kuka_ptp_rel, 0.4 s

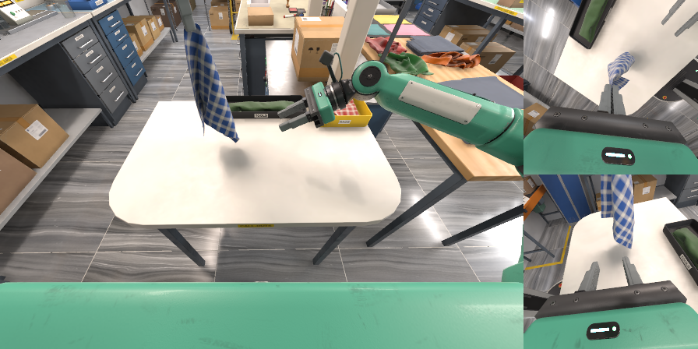R joints 84 49 -81 107 127 -47 -47, 562 -59 170, 0 87 -50, 100 0 0, 45. L joints 138 28 -114 86 122 -88 -15, 607 146 373, 20 0 -98, -89 -42 -18, 2. Torso joints 526. Base. Head 0 52. Camera 130 0 489, 61 0 -79, 0 -100 0

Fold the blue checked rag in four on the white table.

R: PTP_REL {A1 -2.16, A2 -2.23, A3 1.34, A4 -0.59, A5 0.47, A6 3.03, A7 -1.05}
L: PTP_REL {A1 1.75, A2 -0.61, A3 -2.64, A4 -0.71, A5 2.06, A6 1.00, A7 14.90}
L: GRIP(0.0)
